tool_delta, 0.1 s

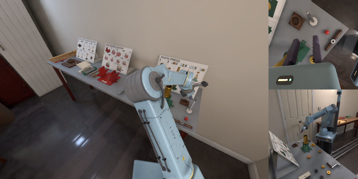R 369 457 453, 54 84 11, 20 0 -98, 34. Base. Camera 641, 0 65 76, 100 0 0

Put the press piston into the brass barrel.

R508514528511508484500 B500500500
